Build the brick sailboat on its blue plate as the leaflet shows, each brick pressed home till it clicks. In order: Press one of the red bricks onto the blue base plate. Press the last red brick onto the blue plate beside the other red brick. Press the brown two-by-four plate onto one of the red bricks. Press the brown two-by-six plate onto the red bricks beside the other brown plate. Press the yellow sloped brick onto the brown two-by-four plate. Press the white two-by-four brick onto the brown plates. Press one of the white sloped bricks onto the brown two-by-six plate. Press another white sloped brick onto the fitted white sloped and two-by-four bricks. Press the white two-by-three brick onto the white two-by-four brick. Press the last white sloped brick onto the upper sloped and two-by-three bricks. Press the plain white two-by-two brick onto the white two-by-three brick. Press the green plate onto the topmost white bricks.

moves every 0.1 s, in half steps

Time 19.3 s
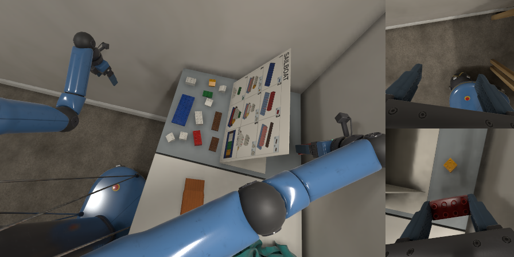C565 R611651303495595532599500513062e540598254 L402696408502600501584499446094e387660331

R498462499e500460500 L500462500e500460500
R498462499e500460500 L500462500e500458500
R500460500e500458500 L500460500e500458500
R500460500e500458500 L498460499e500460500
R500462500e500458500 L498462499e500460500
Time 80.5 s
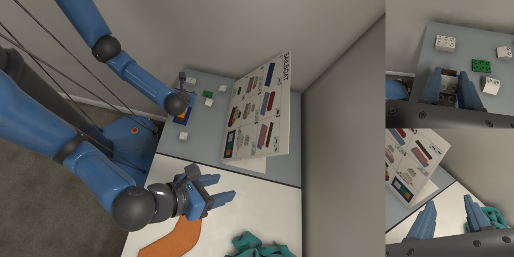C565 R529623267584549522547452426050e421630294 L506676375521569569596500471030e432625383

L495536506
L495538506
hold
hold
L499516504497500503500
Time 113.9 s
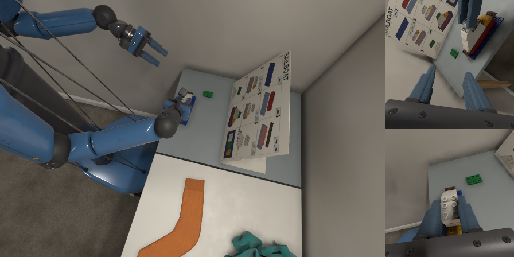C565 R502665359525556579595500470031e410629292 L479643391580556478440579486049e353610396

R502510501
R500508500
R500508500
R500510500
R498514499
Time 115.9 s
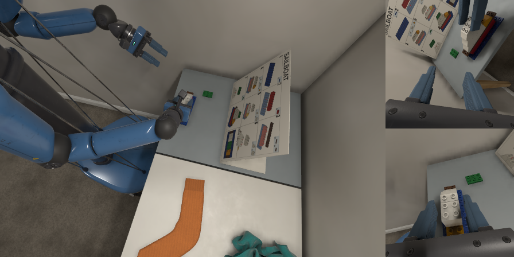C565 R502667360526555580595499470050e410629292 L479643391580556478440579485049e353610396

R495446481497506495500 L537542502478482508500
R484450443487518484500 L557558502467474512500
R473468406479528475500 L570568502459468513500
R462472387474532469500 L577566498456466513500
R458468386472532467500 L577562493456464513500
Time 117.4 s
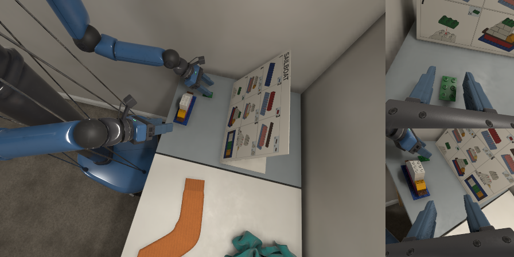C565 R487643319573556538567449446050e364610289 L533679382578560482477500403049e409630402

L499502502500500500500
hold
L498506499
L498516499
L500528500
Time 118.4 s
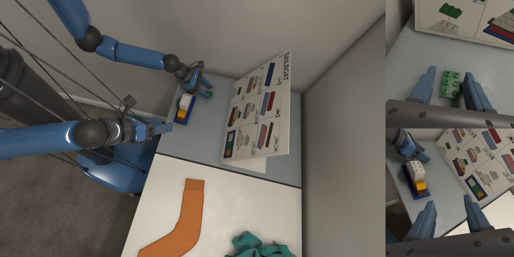C565 R486643319573556538567449446050e364610289 L532685382578560482477500403049e410630402

L500504500500500500460
hold
hold
L498502499500500500461
hold
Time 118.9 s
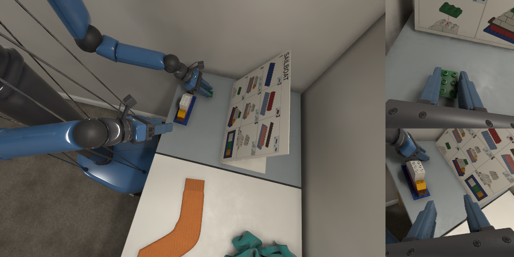C565 R486643319573556538567449446050e364610289 L532685382578560482477500403031e410630402

L500502500
L500498500
L495474496500508500500
L489450488500518500500
L481436479500532500500
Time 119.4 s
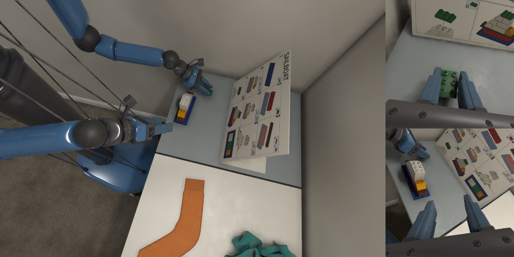C565 R487643319573556538567449446050e364610289 L532681382577560479473500404030e408630402

L471434472500548500500
L466432465500558500500
L466434462498560499500
L465440464498560499500
L464448465500558500500
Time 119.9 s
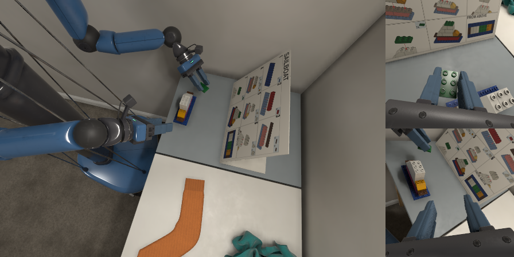C565 R486643319573556538567449446050e364610289 L522661372556560443428501431030e409630402

L464460465500558500500
L462476467499560502500
L461494469500560503500
L461506469500558503500
L461514469500558500500
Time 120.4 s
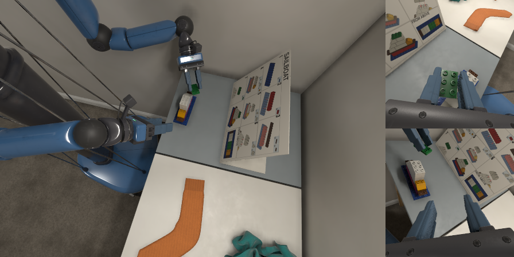C565 R486643319573556538567449446050e364610289 L511655364517560422402500479030e422629403

L461518471500558500500
L463516475502554501500
L466512478502548501500
L475514483500536500500
L486516489500524500500
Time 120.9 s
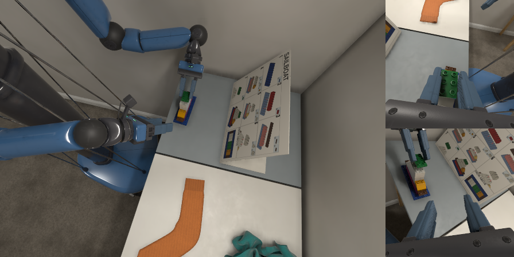C565 R486643319573556538567449446050e364610289 L502659357480560423403500525030e434627402

L493510497
L497504500500502500500
hold
hold
L501508498
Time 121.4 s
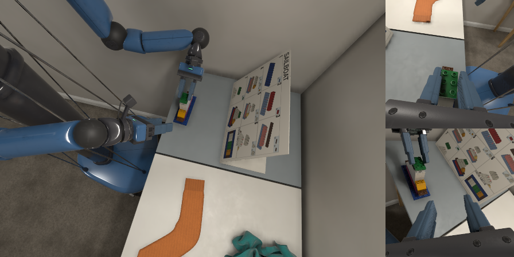C565 R486643319573556538567449446050e364610289 L501660356476560424405500530030e435626402

L501512498
L500512500
L500510500
L498510499
L498512499
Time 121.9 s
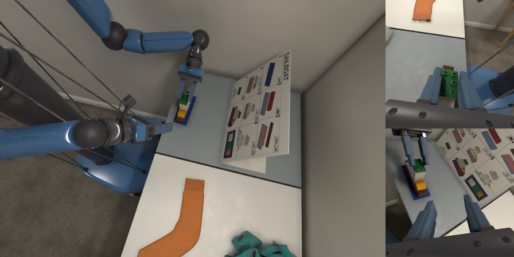C565 R486642319573556538567449446050e364610289 L501662356476560424405500530030e435626402

L497518500503500500500
L496522499
L496526499504500501500
L496526499
L494526498
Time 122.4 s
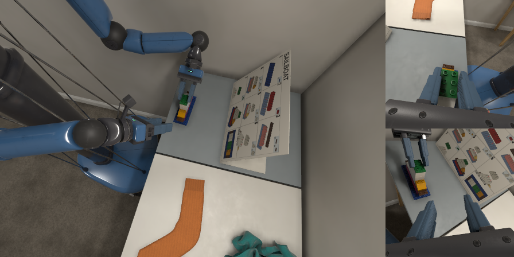C565 R486642319573556538567449446050e364610289 L501663356477560424405501530031e435626402

hold
hold
L498514499502500501500
L500506500500500500510
L500504500
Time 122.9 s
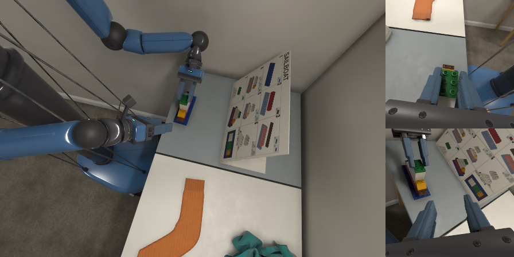C565 R486643319573556538567449446050e364610289 L501663356477560424405501530031e435626402

hold
hold
L500502500
hold
L501496498500500500509
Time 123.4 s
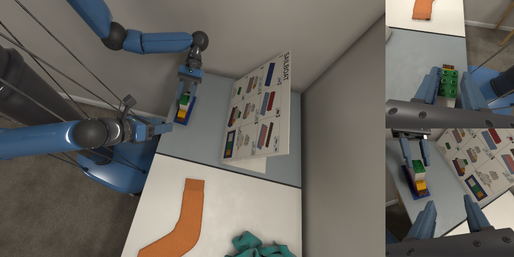C565 R486642319573556538567449446050e364610289 L501663356477560424405501530041e435626402

L507468498
L519438495
L555434483
L591444470
L607454466
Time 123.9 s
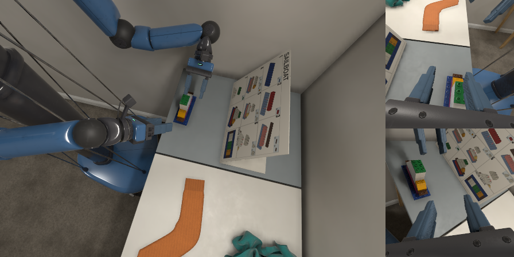C565 R486642319573556538567449446050e364610289 L513650353477560424405502530050e447622400

L604464470
L581472476
L558480482
R497502500 L529490493
L507498498
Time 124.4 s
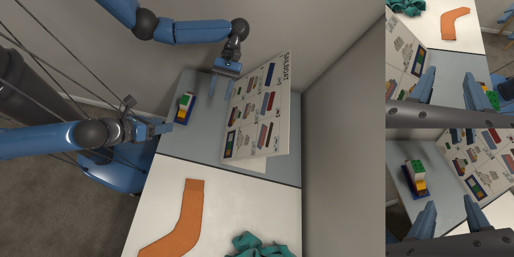C565 R487643319573556538567449446050e364610289 L532642346476560424405501531050e466610397

hold
hold
hold
hold
hold
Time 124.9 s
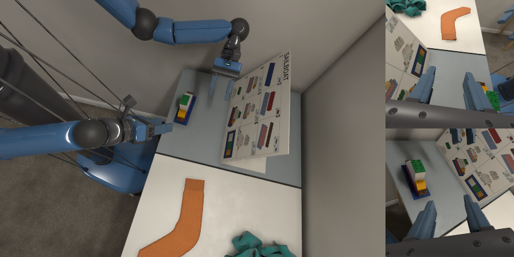C565 R486643319573556538567449446050e364610289 L532642346477560424405501530050e466610397

L500502500
hold
hold
hold
hold
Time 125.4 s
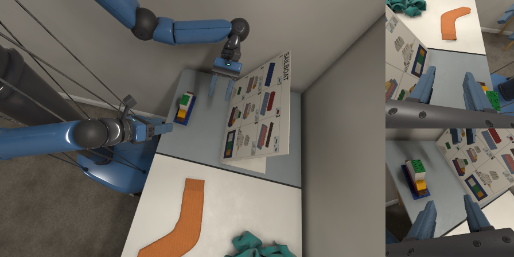C565 R486643319573556538567449446050e364610289 L532642346477560424405501530050e466610397

done
